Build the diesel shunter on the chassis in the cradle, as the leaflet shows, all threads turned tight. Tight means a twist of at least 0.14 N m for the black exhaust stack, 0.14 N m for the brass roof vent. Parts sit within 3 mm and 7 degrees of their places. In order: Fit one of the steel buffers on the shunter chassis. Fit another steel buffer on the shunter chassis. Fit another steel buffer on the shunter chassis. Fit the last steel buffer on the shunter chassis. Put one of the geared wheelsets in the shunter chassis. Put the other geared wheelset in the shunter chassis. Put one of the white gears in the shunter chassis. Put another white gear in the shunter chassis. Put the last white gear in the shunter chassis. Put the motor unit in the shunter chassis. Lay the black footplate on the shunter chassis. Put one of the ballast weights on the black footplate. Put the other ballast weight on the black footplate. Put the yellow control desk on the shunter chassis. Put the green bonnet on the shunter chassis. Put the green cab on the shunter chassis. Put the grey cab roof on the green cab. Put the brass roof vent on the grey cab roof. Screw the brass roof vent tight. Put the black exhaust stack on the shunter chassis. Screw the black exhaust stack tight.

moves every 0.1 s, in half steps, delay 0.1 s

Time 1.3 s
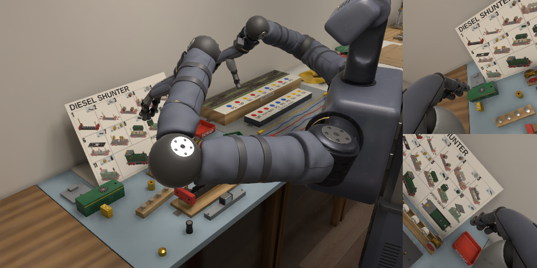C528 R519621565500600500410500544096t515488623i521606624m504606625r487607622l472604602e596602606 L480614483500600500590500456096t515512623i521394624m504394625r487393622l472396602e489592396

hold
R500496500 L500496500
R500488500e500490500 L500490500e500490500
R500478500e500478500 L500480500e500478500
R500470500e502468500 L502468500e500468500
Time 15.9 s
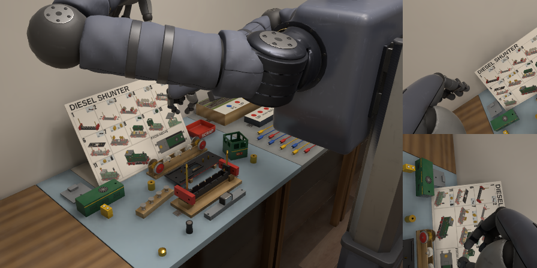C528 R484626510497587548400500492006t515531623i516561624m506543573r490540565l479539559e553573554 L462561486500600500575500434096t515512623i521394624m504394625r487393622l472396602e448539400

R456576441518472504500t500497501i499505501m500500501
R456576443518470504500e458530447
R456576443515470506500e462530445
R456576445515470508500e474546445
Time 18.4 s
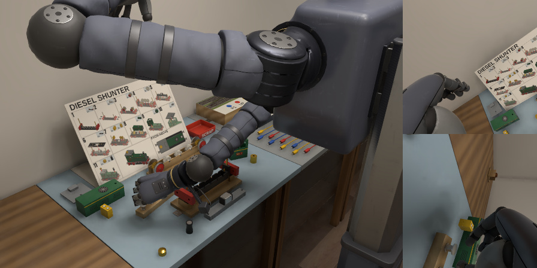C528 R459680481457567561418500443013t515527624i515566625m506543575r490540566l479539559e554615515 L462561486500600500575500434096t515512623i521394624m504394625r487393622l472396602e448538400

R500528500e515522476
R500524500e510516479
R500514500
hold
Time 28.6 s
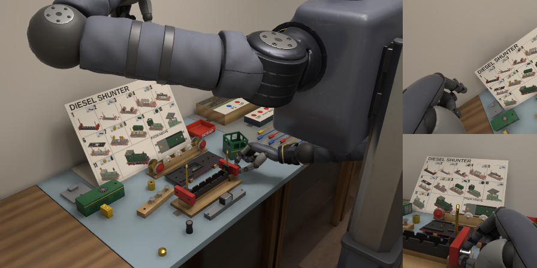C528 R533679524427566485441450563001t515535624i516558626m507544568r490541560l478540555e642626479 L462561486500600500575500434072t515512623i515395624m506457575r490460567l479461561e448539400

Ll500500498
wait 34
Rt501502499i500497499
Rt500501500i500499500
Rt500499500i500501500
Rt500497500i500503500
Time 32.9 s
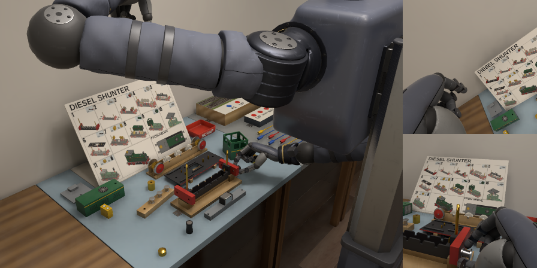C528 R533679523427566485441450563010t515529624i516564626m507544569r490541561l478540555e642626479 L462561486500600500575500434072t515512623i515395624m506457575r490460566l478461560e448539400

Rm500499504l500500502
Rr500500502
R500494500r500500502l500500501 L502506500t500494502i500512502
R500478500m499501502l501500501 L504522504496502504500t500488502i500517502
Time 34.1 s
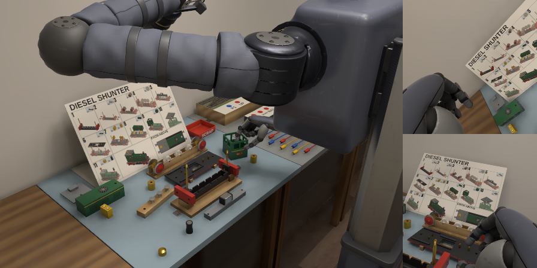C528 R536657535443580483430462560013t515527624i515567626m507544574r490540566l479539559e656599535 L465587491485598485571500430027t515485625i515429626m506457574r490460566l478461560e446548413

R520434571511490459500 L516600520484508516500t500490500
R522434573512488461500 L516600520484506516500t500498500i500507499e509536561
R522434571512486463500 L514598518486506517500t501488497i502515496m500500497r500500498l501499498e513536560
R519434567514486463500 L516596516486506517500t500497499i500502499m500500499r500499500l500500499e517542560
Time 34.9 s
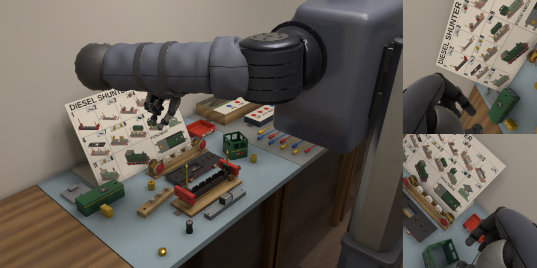C528 R546631564495600497408496540013t515527624i515567626m507544574r490540566l479539559e649565559 L471631498459585466563500423008t516470623i516438624m506457574r490460565l479461559e454567440

R505484513505494493500 L516600518488506517500e542556555
L516600516488506519500i500499500e548562552
L514600516488506519500e553562546
R498500500 L514600516490506515500e556562541
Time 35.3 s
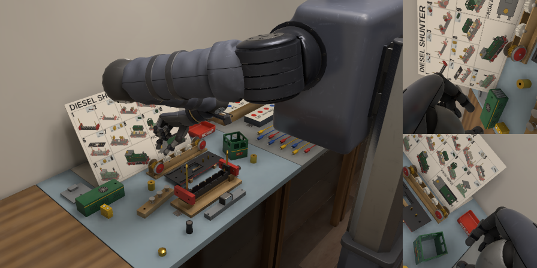C528 R547628567500600500407500536013t515527624i515567626m507544574r490540566l479539559e649564559 L473653502446574459560500420013t515473624i515434625m506457575r490460566l479461560e465580452

L511594513493506511500e551562526
L507584507495504507500e544568503
L504564502498502504500e531558491
L500544498e519542488
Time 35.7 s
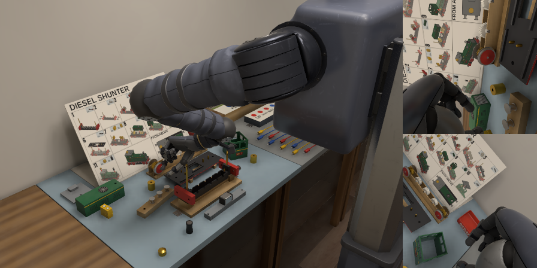C528 R547628567500600500407500536013t515527624i515567626m507544574r490540566l479539559e649565559 L475672504439567457558500418013t515473624i515433625m506457575r490460566l479461560e475594455

L498522500e507522489
Le501506494
L500500500
hold
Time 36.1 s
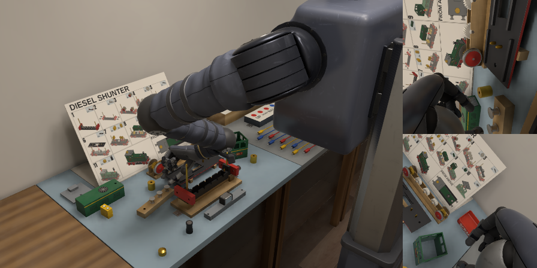C528 R547628567500600500407500536013t515527624i515567626m507544574r490540566l479539559e649565559 L475677504439567457557500418013t515473624i515433625m506457575r490460566l479461560e476597454

L500502498
L500516500
L500532502e517524494
L502538502e521534488
L500536502502500500500
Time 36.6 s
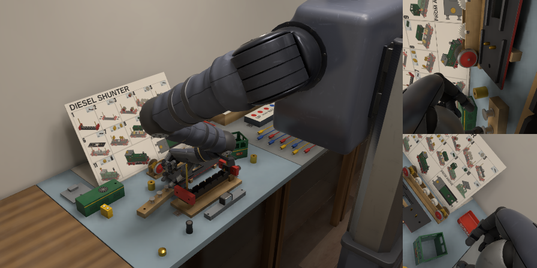C528 R547628567500600500407500536013t515527624i515567626m507544574r490540566l479539559e649565559 L475681504439567457558500418013t515473624i515433625m506457575r490460566l479461560e479602453

L500522500
hold
hold
L500500500t500496500i500504500
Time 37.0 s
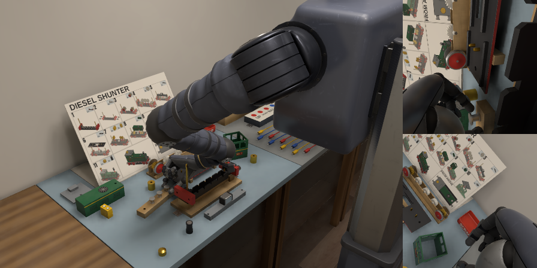C528 R547628567500600500407500536013t515527624i515567626m507544574r490540566l479539559e649565559 L475685505439567457558500418013t515473624i515433625m506457575r490460566l479461560e481604452

Li500505500
Lt500496500i500505500
Lt500496500i500505500
Li501505500
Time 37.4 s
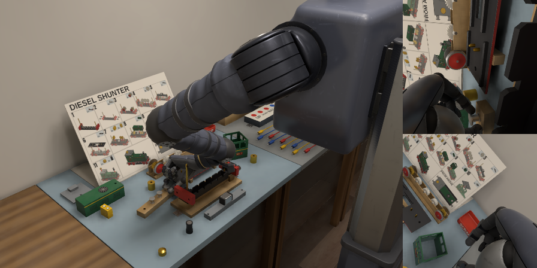C528 R547628567500600500407500536013t515527624i515567626m507544574r490540566l479539559e649565559 L475685505439567458558500418006t515468624i515439626m506457575r490460566l479461560e481604452

Lt500497500i501505500
Lt500501500i500501500
Lt500496499i500504498m500500499r500500499l500500499
Lm500500497r500500497l500500497
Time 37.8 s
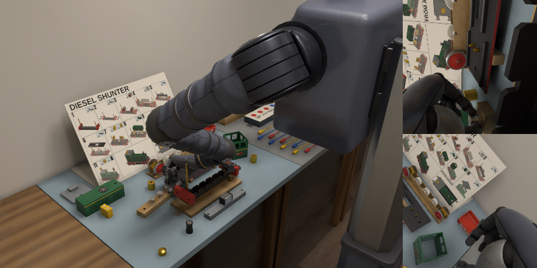C528 R547628567500600500407500536013t515527624i515567626m507544574r490540566l479539559e649565559 L475685505439567458558500418003t515468624i516442625m506457574r490460566l479461560e481604452

Li501504499
Lm500500497r500500497
Lm500500497r500499498l501499498
Lm500500497
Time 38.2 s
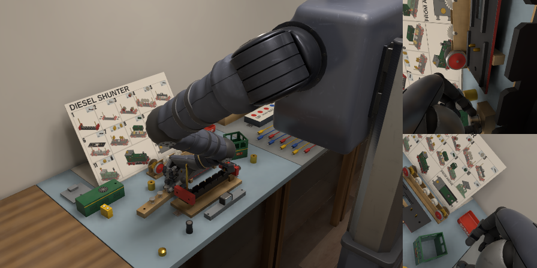C528 R547628567500600500407500536013t515527624i515567626m507544574r490540566l479539559e649565559 L475685505439567458558500418002t515467624i516443625m506456571r490460562l478460556e481604452

Lr500499499
L500490500
L500480500
L500476498t501495499i500504499m500500499r500500499l500500499
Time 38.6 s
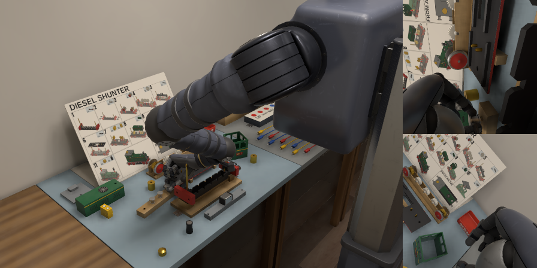C528 R547628567500600500407500536013t515527624i515567626m507544574r490540566l479539559e649565559 L475683505439567458557500418002t515467624i516443625m506456569r490459561l479460555e479603452

L500476498500500498500
L495468493507498495500
L492458483516496488500
L488452468529496475500i501505498m500500499
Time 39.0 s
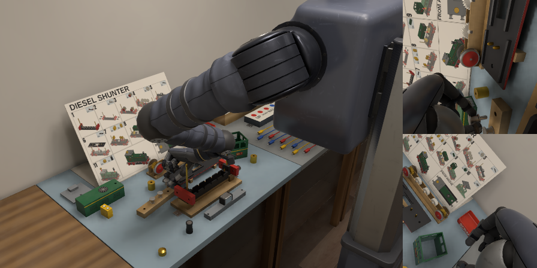C528 R547628567500600500407500536013t515527624i515567626m507544574r490540566l479539559e649565559 L475676503443572461559502419002t515466624i516443626m506456568r490459560l479460555e473599448

L485452456540496464500t500495499i501506498r499499499l500500499e418462404
L488458450549494461500t500494498i501506498m500500498r499499498e425466385
L494466447553496462500t501492498i501507498l500499498e442474373
L504476448556498464500m500500497r500499498e461482367
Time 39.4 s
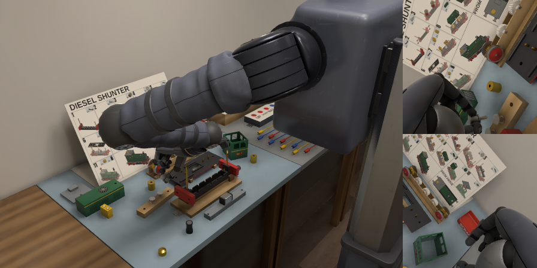C528 R547628567500600500407500536013t515527624i515567626m507544574r490540566l479539559e649565559 L473668494467594490563514424001t515466624i516443625m506456566r490458559l478459553e457592423

L514486449558500468500t501492498i501508498r500499498l500499498
L522498450558502470500m500499498r500499498
L526508451560506473500i501508497m500499498
L530520453559508475500e524516396
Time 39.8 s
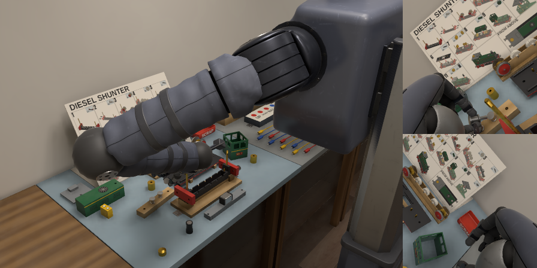C528 R547628567500600500407500536013t515527624i515567626m507544574r490540566l479539559e649565559 L478666485489594534567532433002t515466624i516443626m506455564r490457557l478458552e457592395

L532528453557510476500e529520421
L531538457557514480500e534528446
L528544463552516482500t501493498i501506498r500500499e533536474
L523546476536512488500t501492498i501507498
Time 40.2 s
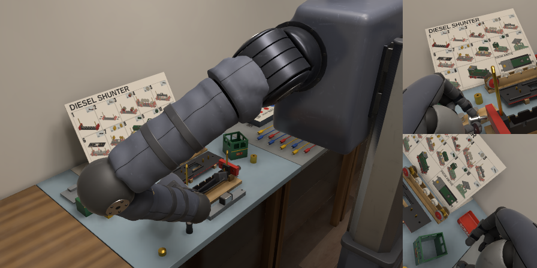C528 R547628567500600500407500536013t515527624i515567626m507544574r490540566l479539559e649564559 L485673477507572569567547443002t515466624i516443625m507455563r490457556l478458551e464598382

L513542491517506494500
L504524498506502497500t501493498i501506498
L500508500t501496499i501504499m500500501r500500501
Lt500497499m500501503r500501502l501501502
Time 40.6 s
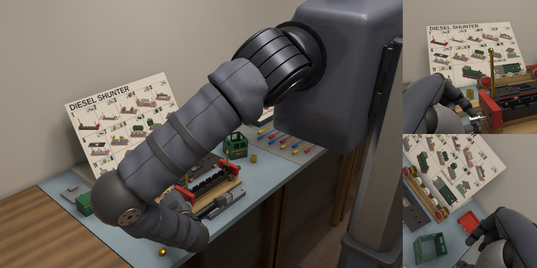C528 R547628567500600500407500536013t515527624i515567626m507544574r490540566l479539559e649565560 L487679476511566574567550445002t515466624i516443625m507455563r490457556l478458551e466602384

Lr500501503
Lm500501503l501501502
L500498504
L499498506
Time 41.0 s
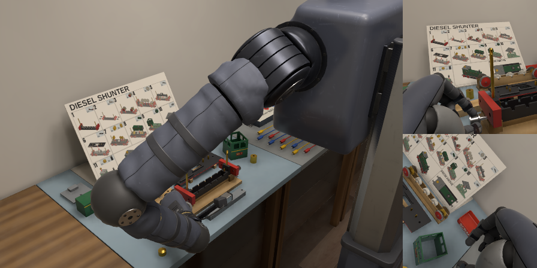C528 R547628567500600500407500536013t515527624i515567626m507544574r490540566l479539559e649565559 L487679476511566574567550445002t515467624i516443626m507456567r490458559l479460554e466603384

L501498506
L503498506
L505498507
L506500505t501496499i500503499m500500501r500500501l500500501
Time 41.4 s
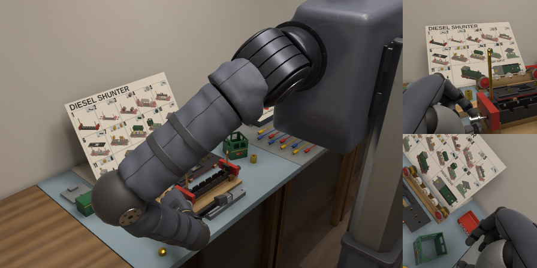C528 R547628567500600500407500536013t515527624i515567626m507544574r490540566l479539559e649565559 L488679477511566574567550445002t515467624i516443626m507456567r490458559l479460554e466603385

hold
hold
hold
hold
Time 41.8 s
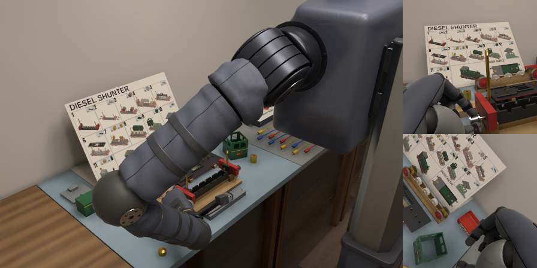C528 R547628567500600500407500536013t515527624i515567626m507544574r490540566l479539559e649565559 L488679478511566574567550445002t515466624i516443626m507456568r490458560l478460555e466603385

L507498507
L513498514
L509500511
L504500504
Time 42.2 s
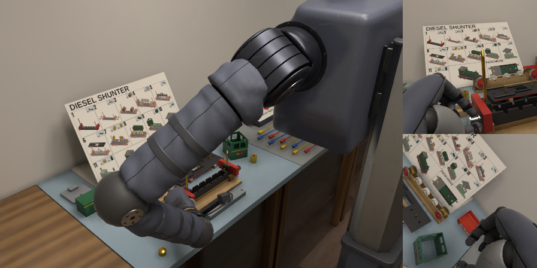C528 R547628567500600500407500536013t515527624i515567626m507544574r490540566l479539559e649565560 L490679479511566574567550445002t515466624i516443626m507456568r490458560l478460555e467604386

hold
hold
Lt500498499i500502499
Lt501500500i500501500
Lt500502500i500498500
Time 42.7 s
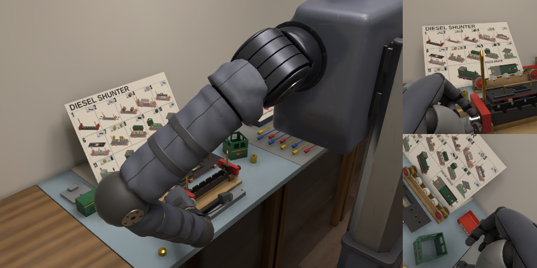C528 R547628567500600500407500536013t515527624i515567626m507544574r490540566l479539559e649565559 L490679479511566574567550445002t515467624i516443625m507456568r490458560l478460555e467604386

Lt500503500i500497500
Lt500504500i499496500
Lt500507500i499492500m500500502r500500501l500500501
Lr500500502l500500502
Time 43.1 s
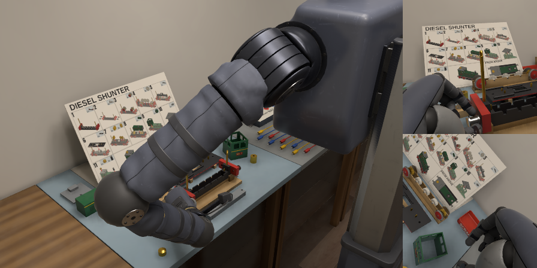C528 R547628567500600500407500536013t515527624i515567626m507544574r490540566l479539559e649565559 L490679479511566574567550445007t514470624i516439626m507456568r490458560l478460555e467604386

Lt501502500m500500502
Lm500500502r500500502l500500502
Lt500499500m500500502r500500502
L500490500m500500502r500500502l500500502
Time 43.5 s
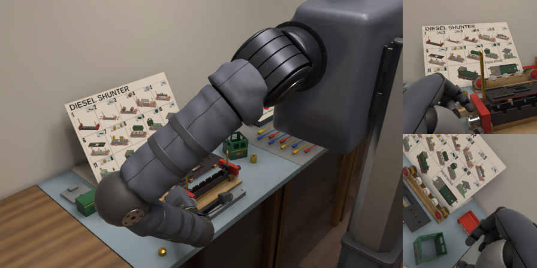C528 R547628567500600500407500536013t515527624i515567626m507544574r490540566l479539559e649565559 L490679479511566574567550445013t515473624i515433626m507456571r490458563l478460557e467604386

L500474500m499500502r500500502
L496460502496496502500m499500502
L489448507485490504500m500500502r500501501l501501501e481470486
L480452514473484507500r500501501e478470499
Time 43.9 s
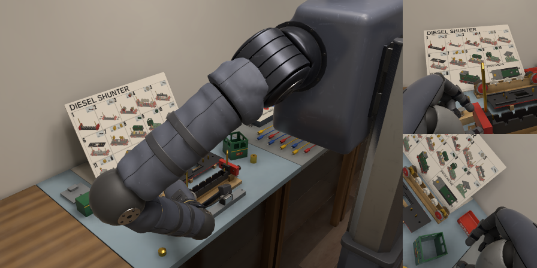C528 R547628567500600500407500536013t515527624i515567626m507544574r490540566l479539559e649565560 L489671480507570571569548445013t515473624i515433626m506457573r490459565l478460559e464600383

L469468523459476509500m500500501e482482520
L465482526450472510500e483494544
L467488526446474512500e483500564
L467492526444476512500e487502581
